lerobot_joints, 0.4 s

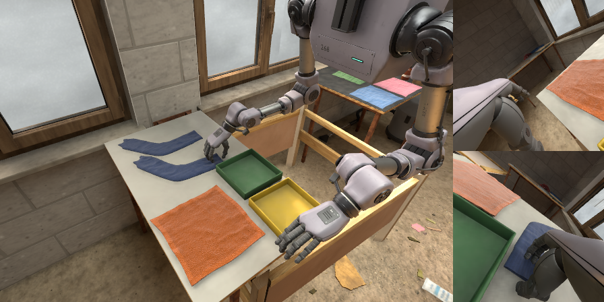R joints -19 0 106 0 -47 -1, 376 -268 16, 5 0 -100, 100 1 5, 42, tips 15 17 124, 23 74 125, 5 74 125, -13 73 122, -34 74 109. L joints -18 10 126 12 -55 0, 423 278 160, 26 -6 -96, -96 11 -26, 96, tips 15 12 123, 26 -105 124, 5 -106 125, -16 -106 122, -40 -102 103. Torso joints 507. Base. Camera 767 511 759, -38 -68 -63, -87 49 0
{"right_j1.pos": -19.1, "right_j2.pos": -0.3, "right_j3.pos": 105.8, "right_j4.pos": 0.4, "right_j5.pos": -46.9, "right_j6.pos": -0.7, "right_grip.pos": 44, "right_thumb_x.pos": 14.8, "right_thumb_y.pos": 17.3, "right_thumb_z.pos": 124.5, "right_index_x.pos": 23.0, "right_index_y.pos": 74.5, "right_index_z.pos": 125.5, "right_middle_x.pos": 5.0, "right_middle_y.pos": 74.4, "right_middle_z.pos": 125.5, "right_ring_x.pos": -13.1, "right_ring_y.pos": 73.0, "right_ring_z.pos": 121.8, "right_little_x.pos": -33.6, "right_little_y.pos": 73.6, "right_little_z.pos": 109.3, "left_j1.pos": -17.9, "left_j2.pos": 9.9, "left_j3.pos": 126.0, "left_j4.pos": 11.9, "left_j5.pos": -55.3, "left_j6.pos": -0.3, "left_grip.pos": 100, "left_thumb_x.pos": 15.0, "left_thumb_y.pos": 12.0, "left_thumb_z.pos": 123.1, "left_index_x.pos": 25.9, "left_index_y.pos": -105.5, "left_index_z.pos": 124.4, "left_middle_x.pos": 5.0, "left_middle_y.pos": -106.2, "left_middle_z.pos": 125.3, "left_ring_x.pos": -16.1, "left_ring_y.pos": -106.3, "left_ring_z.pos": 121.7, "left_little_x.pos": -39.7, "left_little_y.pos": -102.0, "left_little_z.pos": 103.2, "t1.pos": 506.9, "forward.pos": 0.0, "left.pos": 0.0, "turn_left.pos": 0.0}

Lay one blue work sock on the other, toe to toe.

{"right_j1.pos": -18.6, "right_j2.pos": -0.2, "right_j3.pos": 104.5, "right_j4.pos": 0.5, "right_j5.pos": -45.8, "right_j6.pos": -0.7, "right_grip.pos": 0, "right_thumb_x.pos": 18.6, "right_thumb_y.pos": 59.5, "right_thumb_z.pos": 110.3, "right_index_x.pos": 21.3, "right_index_y.pos": 51.6, "right_index_z.pos": 119.5, "right_middle_x.pos": 5.0, "right_middle_y.pos": 60.8, "right_middle_z.pos": 122.0, "right_ring_x.pos": -12.8, "right_ring_y.pos": 65.7, "right_ring_z.pos": 121.8, "right_little_x.pos": -32.0, "right_little_y.pos": 66.4, "right_little_z.pos": 109.3, "left_j1.pos": -18.0, "left_j2.pos": 9.9, "left_j3.pos": 126.1, "left_j4.pos": 11.9, "left_j5.pos": -55.4, "left_j6.pos": -0.2, "left_grip.pos": 100, "left_thumb_x.pos": 15.0, "left_thumb_y.pos": 11.9, "left_thumb_z.pos": 123.1, "left_index_x.pos": 25.9, "left_index_y.pos": -105.4, "left_index_z.pos": 124.4, "left_middle_x.pos": 5.0, "left_middle_y.pos": -106.2, "left_middle_z.pos": 125.3, "left_ring_x.pos": -16.1, "left_ring_y.pos": -106.3, "left_ring_z.pos": 121.7, "left_little_x.pos": -39.7, "left_little_y.pos": -102.0, "left_little_z.pos": 103.2, "t1.pos": 506.4, "forward.pos": 0.0, "left.pos": 0.0, "turn_left.pos": 0.0}
